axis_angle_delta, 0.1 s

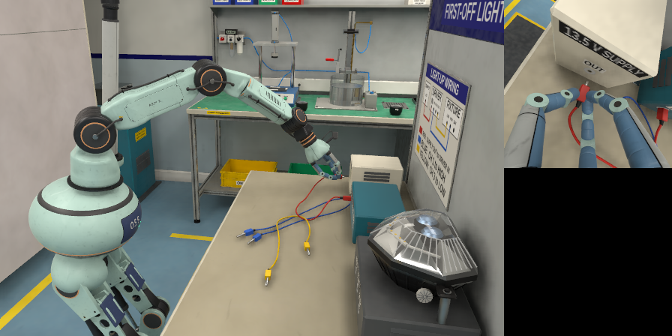R 720 279 50, 63 -7 -77, -11 -99 0, 6, tips 0 -23 145, 7 1 147, -3 1 146. Base. Camera 599 -1148 608, -12 93 -35, 99 13 0

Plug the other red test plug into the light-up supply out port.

position: 1.3 0.1 0.0; rotation: -0.23 -0.24 0.94 1.3; gripper: 1.8; thumb: 0.0 1.6 -0.7; index: -2.6 -1.2 -2.0; middle: 2.2 -1.2 -1.7
base: 0.0 0.0 0.0
